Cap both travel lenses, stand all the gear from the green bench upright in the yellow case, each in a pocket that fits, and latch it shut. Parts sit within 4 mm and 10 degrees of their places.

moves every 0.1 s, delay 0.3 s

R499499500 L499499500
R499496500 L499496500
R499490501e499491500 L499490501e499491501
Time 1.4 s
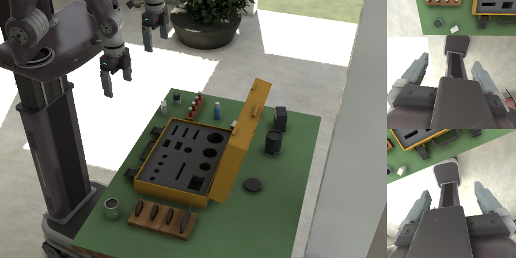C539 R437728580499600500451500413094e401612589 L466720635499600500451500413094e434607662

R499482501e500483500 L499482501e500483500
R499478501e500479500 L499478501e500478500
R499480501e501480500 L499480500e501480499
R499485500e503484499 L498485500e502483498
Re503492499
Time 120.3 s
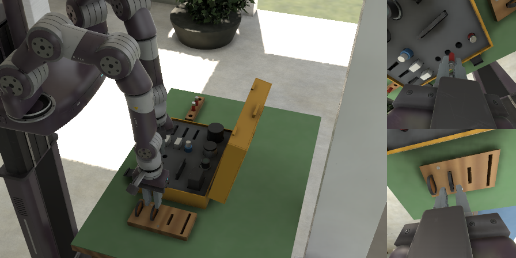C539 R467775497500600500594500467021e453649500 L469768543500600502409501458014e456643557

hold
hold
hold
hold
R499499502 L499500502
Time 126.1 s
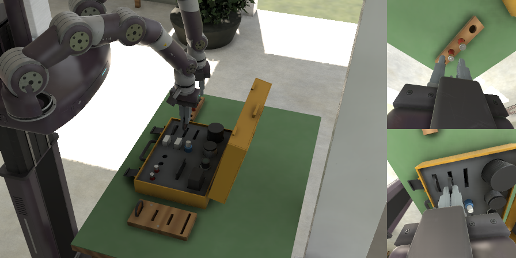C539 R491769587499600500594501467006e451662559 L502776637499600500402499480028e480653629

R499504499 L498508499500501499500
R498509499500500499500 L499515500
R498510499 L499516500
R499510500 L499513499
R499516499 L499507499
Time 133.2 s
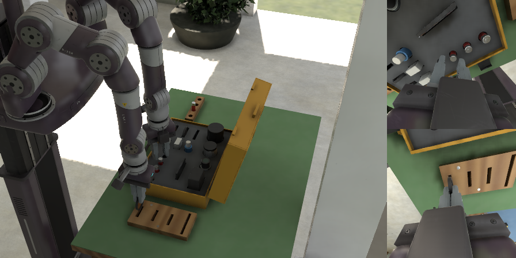C539 R457775503500600500594500467006e446650505 L471774550500600500411500455028e460649560

R523473554501502500500 L520490561501488500500e514491549
R522478557501502500500 L519492563501488500500e516493551
R523482559501502500500 L519494563500487500500e514496552
R524489559501502500500 L519498563500487500500
R525494559 L519501564501487500500
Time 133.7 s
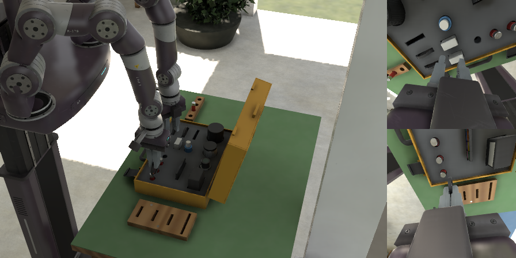C539 R469760527500600499594500466006e446638522 L480768577500600500420500440028e468643579

R526499559 L518506563501488500500
R528504559 L519510560501488500500
R529510556 L518512552501490500500
R529515551501499500500 L515512543501493500500
R527518541502498499500 L512510531502496499500
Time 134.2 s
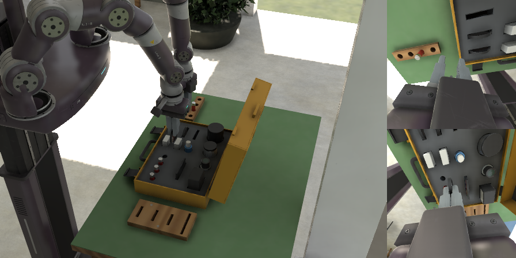C539 R483757559499600499593500464006e447641541 L491769610499600499436499423028e475643607

R523520531502498499500 L509509520502498499500
R516519520501498499500 L505505509
R510516511 L500501502501499500500
R505510504
L499498499500500500500
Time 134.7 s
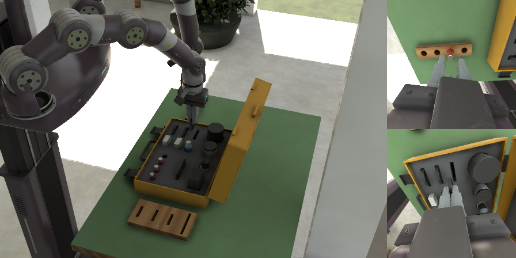C539 R498766582498600499594501467006e453661554 L498776628499600500444499417028e478651622

Re506491503
L499499500
hold
hold
Re506490503 L498499498
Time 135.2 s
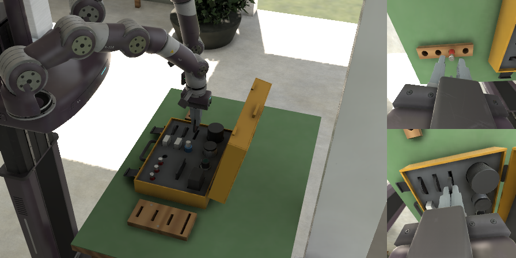C539 R500769584499600500594500467006e454669555 L499775629499600500445500417028e478652623

R499499498
Re506490503
Re506490503
hold
hold
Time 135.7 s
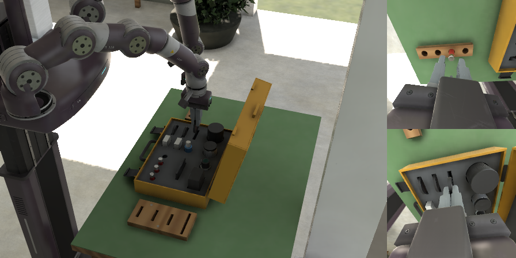C539 R500769584499600500594500467006e454669555 L498776628499600500444500417028e478652623

R498504499 L499508499
R498509499 L499516499
R499510499500500499500 L499517499
R499510500 L499513500
R498516499 L499506500
R498521499 L498501499
R498516499
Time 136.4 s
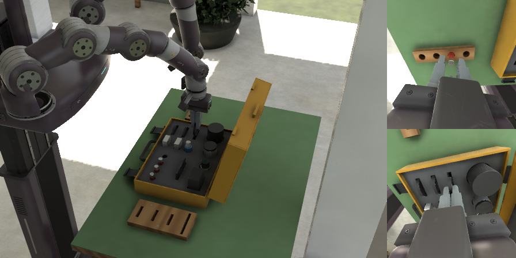C539 R500773584500600499594500467006e454672555 L498781628499600500444499417028e479657623

R499507499
R499501500
hold
hold
hold
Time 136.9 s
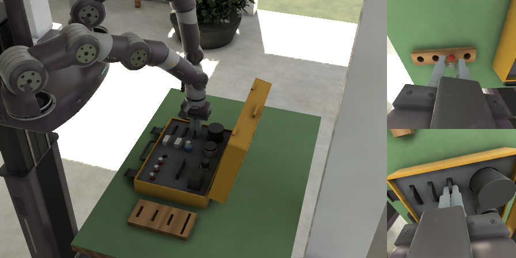C539 R500781584500600499594500467006e454680555 L498783628499600500444500417028e480659623

R499499499500500500510 L499499499500500500482
hold
hold
hold
R498494499 L499494500
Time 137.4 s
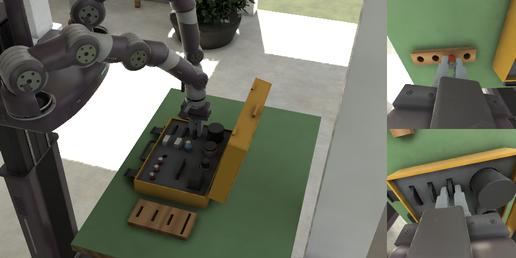C539 R500781584500600499594500467016e454680556 L498783628499600500444500417016e480659623

R498485499 L499486500500500500495
R497479496501503501500 L498481494
R496480488500508501500 L496480485500501500500
R496480476500516500500 L494480474
R495478464500524500500 L493477462500502500500
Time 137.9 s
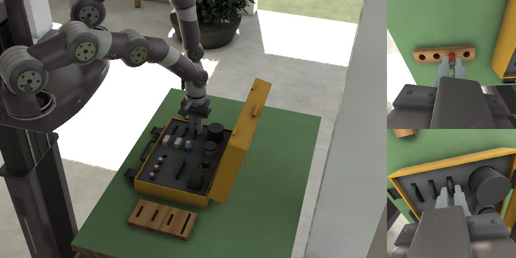C539 R500777584500600500594500467016e454677556 L499780628499600500445499417014e479656623

R496478453500530500500 L491476453500502500500
R498479443500534500500 L488475446500502500500
R501485438500536501500 L485476443
R503492436500537501500 L484478442
R503498436499537501500 L482484442
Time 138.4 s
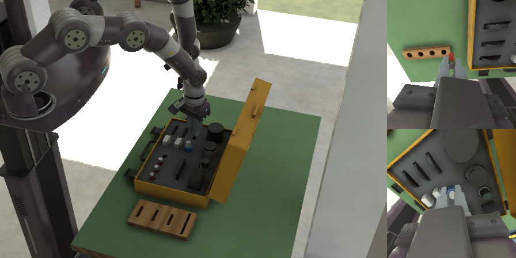C539 R499766566500600500573500432016e455660547 L495768610500600501442501418014e476645610

R501501438499536500500 L479489442
R499502443499533500500 L476497444
R496500452499529500500 L474507446498498501500
R496497462499524500500 L475514453
R496495472499517500500 L478518462499498500500
